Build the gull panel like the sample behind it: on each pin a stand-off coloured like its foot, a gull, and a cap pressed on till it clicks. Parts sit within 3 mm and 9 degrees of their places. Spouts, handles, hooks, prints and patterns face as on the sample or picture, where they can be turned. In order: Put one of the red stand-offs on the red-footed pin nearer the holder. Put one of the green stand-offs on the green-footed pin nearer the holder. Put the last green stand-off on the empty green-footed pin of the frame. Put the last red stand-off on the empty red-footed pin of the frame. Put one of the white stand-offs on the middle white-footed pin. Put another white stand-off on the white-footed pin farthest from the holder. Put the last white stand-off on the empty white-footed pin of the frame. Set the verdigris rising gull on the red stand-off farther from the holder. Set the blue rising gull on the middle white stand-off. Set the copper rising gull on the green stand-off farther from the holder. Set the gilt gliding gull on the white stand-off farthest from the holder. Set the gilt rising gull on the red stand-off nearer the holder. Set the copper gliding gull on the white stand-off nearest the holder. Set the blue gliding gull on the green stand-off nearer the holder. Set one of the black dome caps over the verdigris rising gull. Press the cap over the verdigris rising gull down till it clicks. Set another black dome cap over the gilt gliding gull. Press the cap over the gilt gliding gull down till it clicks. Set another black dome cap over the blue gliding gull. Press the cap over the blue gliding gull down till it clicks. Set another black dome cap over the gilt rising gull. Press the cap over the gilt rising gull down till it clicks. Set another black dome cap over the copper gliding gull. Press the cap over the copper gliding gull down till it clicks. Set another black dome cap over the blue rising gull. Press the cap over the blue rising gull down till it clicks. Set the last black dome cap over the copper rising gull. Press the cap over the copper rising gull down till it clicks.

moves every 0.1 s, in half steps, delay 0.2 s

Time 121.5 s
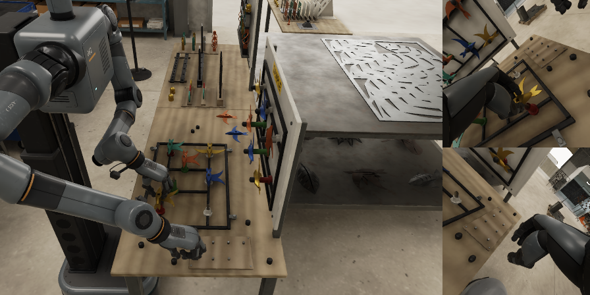C538 R487694378502600500598498519026t516525624i525568625m506568624r487540566e391595359 L458703441507600500400507502015t517470623i525438625m506438625r487458557e419661531

L500520502e510498505
L500522500t501492499i500505499m500503499e502500502
L500526500500500498500t500497500i500502500m500501500e504498500
L500524500t500501500i500499500m500499500e510496501
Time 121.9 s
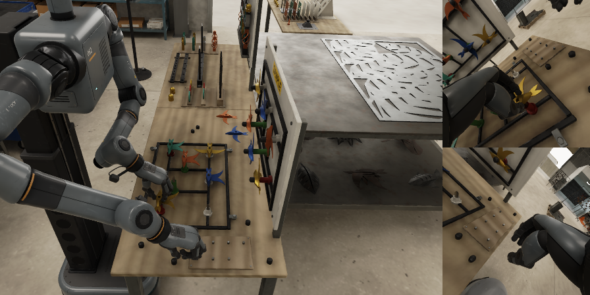C538 R487694378502600500598498519026t516525624i525568625m506568624r487540566e391595359 L458707441508600500400508503015t517470623i525438625m506438625r487458557e421661532

L500516502i500498500m500499500e516494502
L500506502t500502499m500498499e516494502
Lt500502500i500497500m500497500
L500500500t500505500i501494500m500494500r500501501
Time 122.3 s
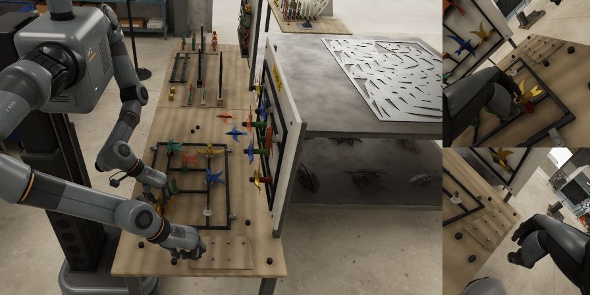C538 R487694378502600500598498519026t516525624i525568625m506568624r487540566e391595359 L458711441509600500400509503020t517472623i525436625m506437625r487458557e424660532

Lt500504500r500501505
Lt500502500i500497500
L500496500r500501506
L500484500t500499500r500501505
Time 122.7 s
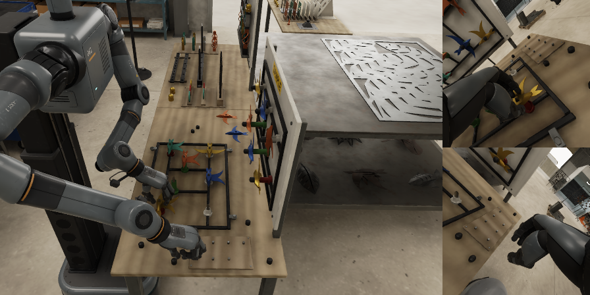C538 R487694378502600500598498519026t516525624i525568625m506568624r487540566e391595359 L458711441509600500400509503029t517476623i526430625m506431625r487459561e424660532

L502468504r500501504
L508460523500494500500
L517458548500486500500r500500501
L528462575500478502500r500500501e501504548
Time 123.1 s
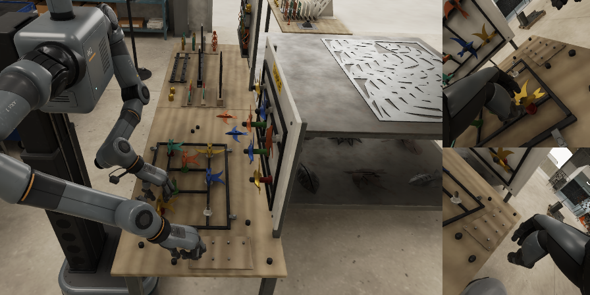C538 R487694378502600500598498519026t516525624i525568625m506568624r487540566e391595359 L459705443509600500400509502028t517475623i526431625m506431625r487460566e424660534

L534466592500474502500e500504558
L537470601502472500500e496502560
L537470603502470500500e492500557
L535474600502470500500e488498557
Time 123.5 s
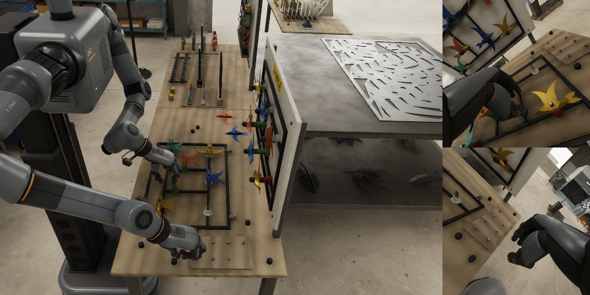C538 R487694378502600500598498519026t516525624i525568625m506568624r487540566e391595359 L466697461508600501402508484028t517475623i526431625m506431625r487460567e424661546

L537478603502470500500e486496557
L537488603502470500500e484496555
L539498605500470500500e482494554
L539508605500470500500e480492554
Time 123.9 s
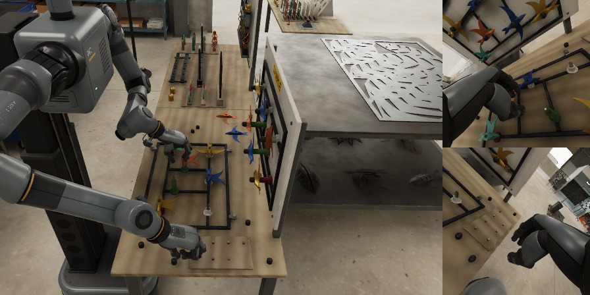C538 R487694378502600500598498519026t516525624i525568625m506568624r487540566e391595359 L474693483507600502407507463028t517475623i526431625m506431625r487460567e421660558

L537514603502472500500e481490550
L537518603502472500500e479490544
L537518603500470500500e479488542
L537518603500470500500e482488538
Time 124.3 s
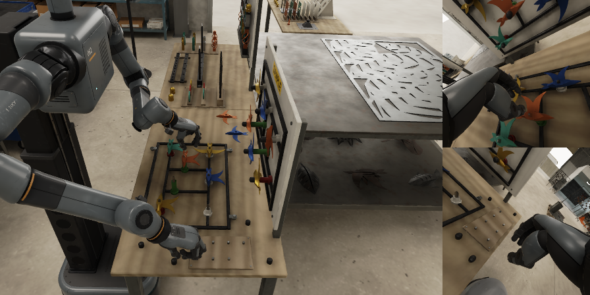C538 R487694378502600500598498519026t516525624i525568625m506568624r487540566e391595359 L483696508505600503419506441028t517475623i526431625m506431625r487460567e416658569

L537516605502470500500e484488535
L537518605502470500500e487488529
L539518603500472500500e491488527
L537516601500472500500e493488523
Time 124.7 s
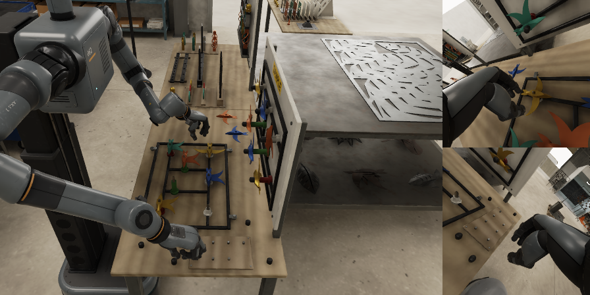C538 R487694378502600500598498519026t516525624i525568625m506568624r487540566e391595359 L490699528504600504432506427028t517475623i526431625m506431625r487460567e413655577

L537516603500470500500e498488520
L537516603500470500500e502488516
L537516603500470500500e507490513
L537516603500472498500e511492509
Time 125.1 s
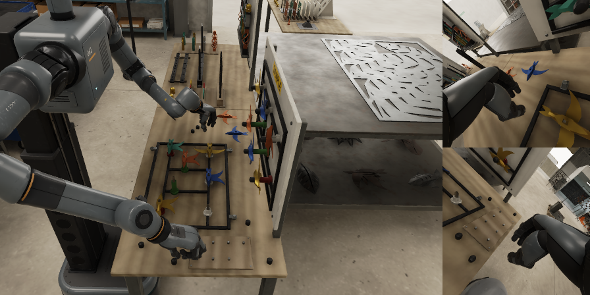C538 R487694378502600500598498519026t516525624i525568625m506568624r487540566e391595359 L500703553502600504452505412028t517475623i526431625m506431625r487460567e412653581

L537516603500472498500e515492508
L537516603500472500500e522490504
L537518603500470500500e528490501
L537524601500470500500e534490500
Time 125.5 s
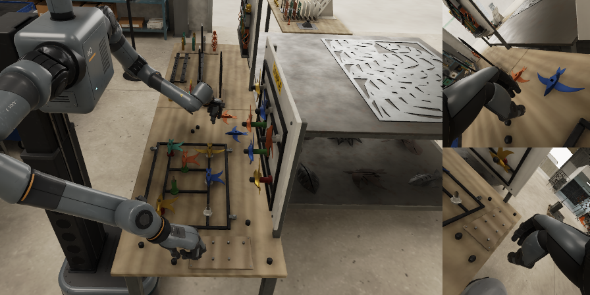C538 R487694378502600500598498519026t516525624i525568625m506568624r487540566e391595359 L507706572502600504469505405028t517475623i526431625m506431625r487460567e415651583

L538528599500472500500
L534530594500474500500
L529532584500476498500
L522526561502482498500
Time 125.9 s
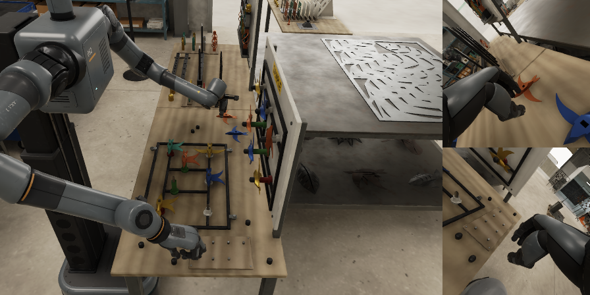C538 R487694378502600500598498519026t516525624i525568625m506568624r487540566e391595359 L515712593500600504490504401028t517475623i526431625m506431625r487460567e424649582

L514516536502490498500
L506506515
hold
L500498500500500500500
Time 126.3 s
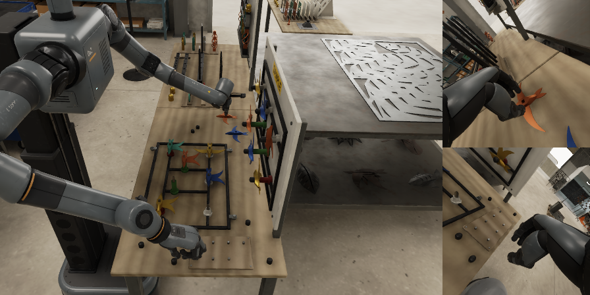C538 R487694378502600500598498519026t516525624i525568625m506568624r487540566e391595359 L519716603501600504499504400028t517475623i526431625m506431625r487460567e429648580

hold
L500500500
hold
hold
hold
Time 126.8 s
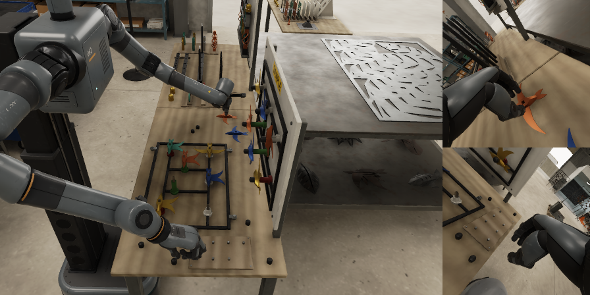C538 R487694378502600500598498519026t516525624i525568625m506568624r487540566e391595359 L519716603501600504500504400028t517475623i526431625m506431625r487460567e429647580

L502512500
L504524498498500502500
L502526496
L500520498t500498500i500505499m500504499
L500512500t500496500i499507499m500506499
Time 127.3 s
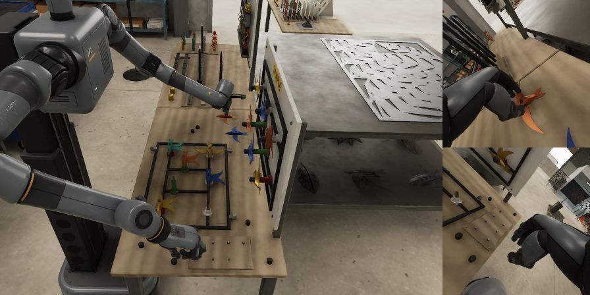C538 R487694378502600500598498519026t516525624i525568625m506568624r487540566e391595359 L519720602500600503500503400028t517475623i526431625m506431625r487460567e431648578

L500504500m500505500
Lt500496500i500504500m500504500
Lt500497500i500499500m500504500
L500502500t500499500i500498500m500505500
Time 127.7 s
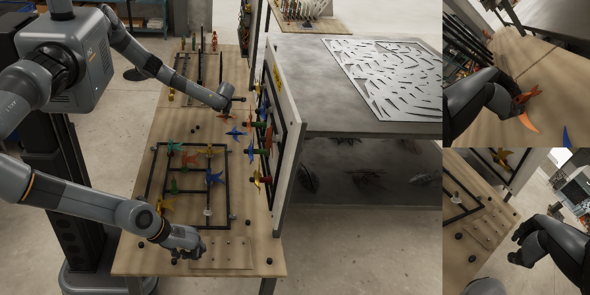C538 R487694378502600500598498519026t516525624i525568625m506568624r487540566e391595359 L519722602500600503499503400019t517472623i525436624m506436625r487460567e431648577

Lt500499500i500501500m500501500
Lt500494499i500504500m500502499r500500498
Lt501490498i499506499m500503498r500500497
Lt501490497
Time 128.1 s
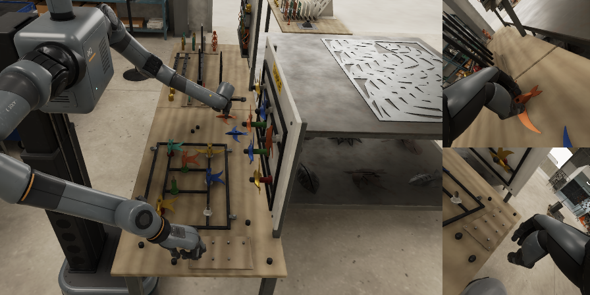C538 R487694378502600500598498519026t516525624i525568625m506568624r487540566e391595359 L519721602500600503499503400018t517472624i525436625m506438625r487460567e431648577

Lt501489497i499506498m500506498r500500497
Lr500500497
Lr500500497
L500500500r500500497
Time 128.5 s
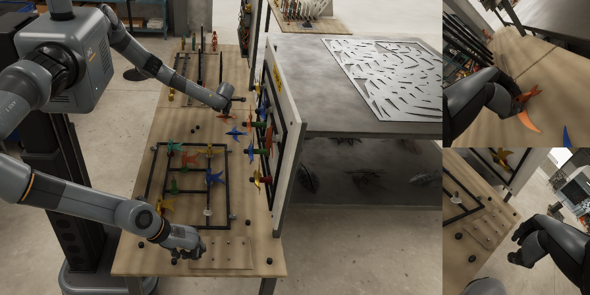C538 R487694378502600500598498519026t516525624i525568625m506568624r487540566e391595359 L519722602500600503499503400015t517470623i525438625m506438625r487460562e431648577

L498488498500502500500
L497476488500508500500r500499497
L490470459500524500500e463500528
L482470428500540500500
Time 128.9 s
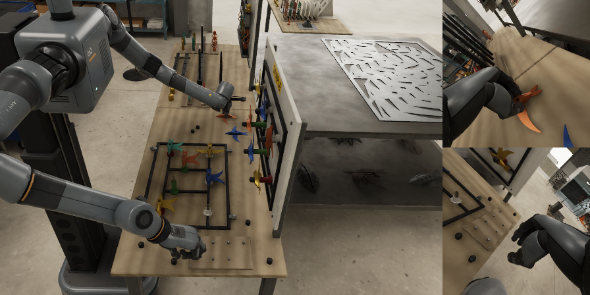C538 R487694378502600500598498519026t516525624i525568625m506568624r487540566e391595359 L519719601500600503497503400015t517470623i525438625m506438625r487460559e430648578

L474470409500550500500r500499499
L474468403500554500500
L474470401498556500500e455494527
L476472401498556500500r500499499e465488526
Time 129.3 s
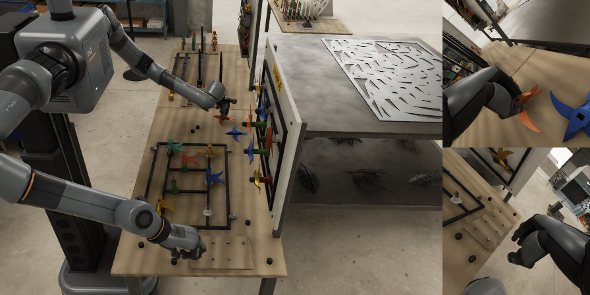C538 R487694378502600500598498519026t516525624i525568625m506568624r487540566e391595359 L513712581501600503459504409015t517470623i525438625m506438625r487458557e418649585

L478474403498554500500e476488522
L482476402498554500500e484490516
L487480400498556500500e495492512
L490486402500556500500e503494508
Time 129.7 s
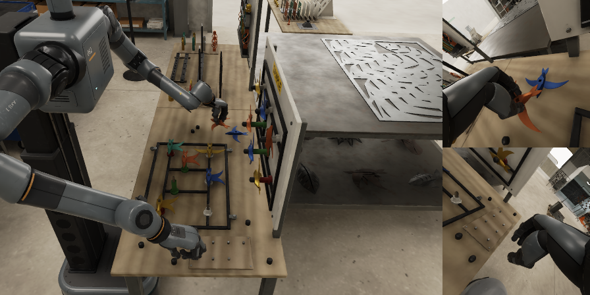C538 R487694378502600500598498519026t516525624i525568625m506568624r487540566e391595359 L509707562503600502429503429015t517470623i525438625m506438625r486457557e412647590

L494488403500554500500e512494505
L499490401498554502500e518494502
L498490403498556502500e522494498
L498490403498556500500e526494497
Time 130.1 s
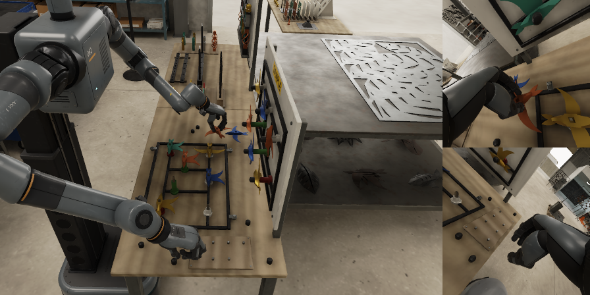C538 R487694378502600500598498519026t516525624i525568625m506568624r487540566e391595359 L507704540503600501407503464015t517470623i525438625m506438625r486457556e414645590

L496490403498554500500e531494493
L497490401498554500500e537494490
L499490401498554500500e542492486
L499490401498554500500e546492483
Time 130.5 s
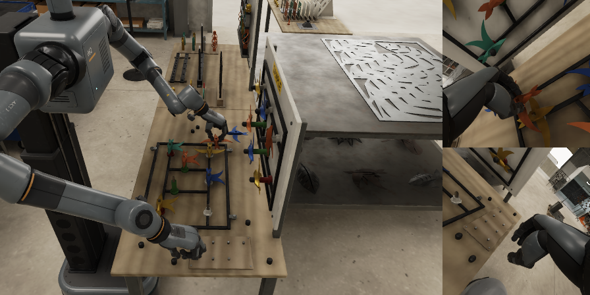C538 R487694378502600500598498519026t516525624i525568625m506568624r487540566e391595359 L506702519503600500400503504015t517470623i525438625m506438625r486457556e421644589

L498490403498554500500e552490481
L496490403498556500500
L497490401498556502500
L497492401498554502500
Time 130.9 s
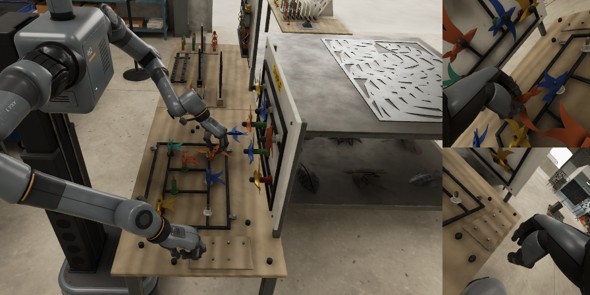C538 R487694378502600500598498519026t516525624i525568625m506568624r487540566e391595359 L505700498503600498410504544015t517470623i525438625m506438625r486457556e432642585

L497496401500554500500
L495502401500554500500
L493508401498554500500
L490514402498556500500
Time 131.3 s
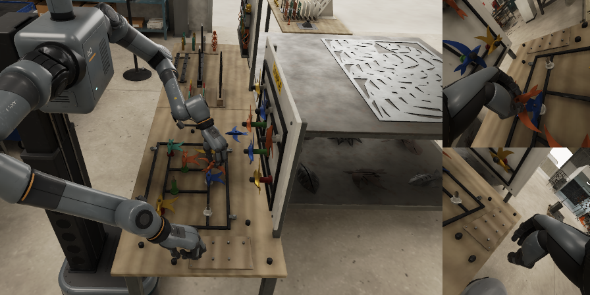C538 R487694378502600500598498519026t516525624i525568625m506568624r487540566e391595359 L504700474502600498439503579015t517470623i525438625m506438625r486457556e446638575

L490516402498556500500e569458423
L491516400498554502500
L492514405500552502500
L491514413500548500500
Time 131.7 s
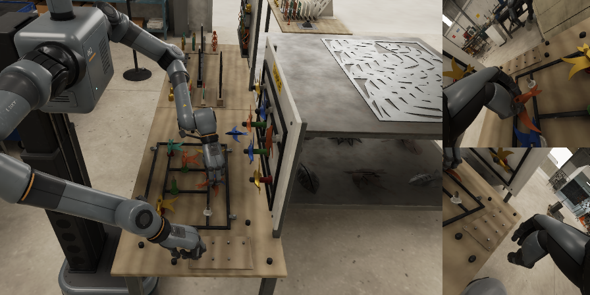C538 R487694378502600500598498519026t516525624i525568625m506568624r487540566e391595359 L501704453500600496476504597015t517470623i525438625m506438625r486457556e460630558

L493508437498534500500
L494504463498520500500
L496500485500510500500
hold
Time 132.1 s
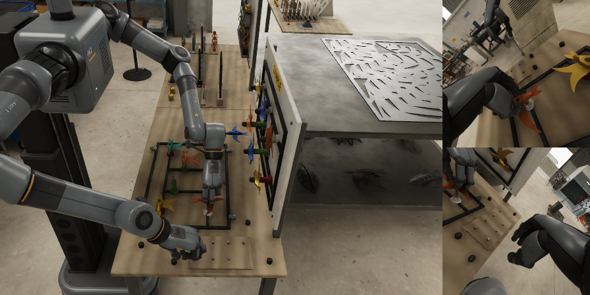C538 R487694377502600500598498519026t516525624i525568625m506568624r487540566e391595359 L500706440500600496499504600015t517470623i525438625m506438625r486457556e465626542

L500500500
hold
hold
hold
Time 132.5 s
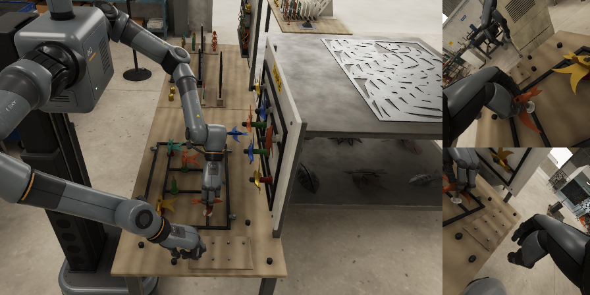C538 R487694378502600500598498519026t516525624i525568625m506568624r487540566e391595359 L500706440500600496499504600015t517470623i525438625m506438625r486457556e465626540

hold
L500504500498504498500
L500508500498508496500
L500512498
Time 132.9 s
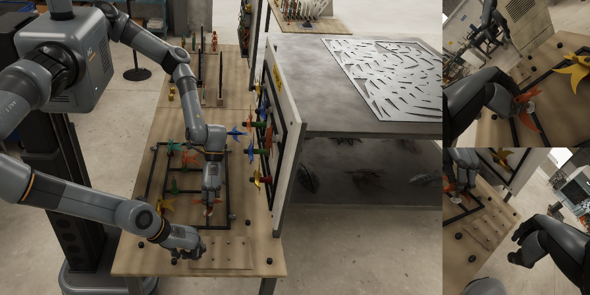C538 R487694378502600500598498519026t516525624i525568625m506568624r487540566e391595359 L500707440501600496501504600015t517470623i525438625m506438625r486457556e465626540

L500516500
L498520500
L500524500t500493498i500504499m500505498
L500524500t500498500i500501500m500502500
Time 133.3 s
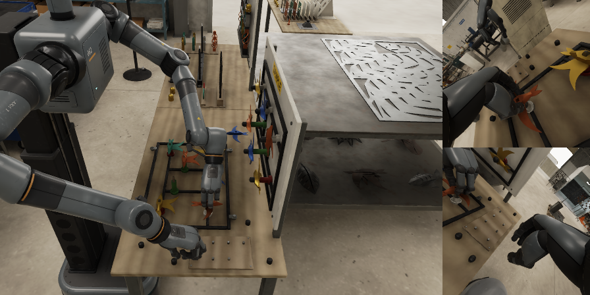C538 R487694378502600500598498519026t516525624i525568625m506568624r487540566e391595359 L500710440501600496503504600015t517470623i525438625m506438625r486457556e464628539

L500522502t500501500i500499500m500499500
L500514502t500501500i500499500m500498500
L500506500t500501500i500498500m500498500
Lt500502500i500497500m500498500
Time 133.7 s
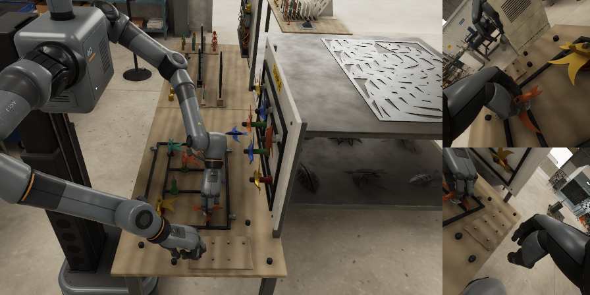C538 R487694378502600500598498519026t516525624i525568625m506568624r487540566e391595359 L500715440501600496503504600019t517472624i525436625m506437625r486457556e462630536

Lt500505500i500495500m500494500r500501502
Lt500505500r500501505
Lt500503500r500502506
L500498502r500502506
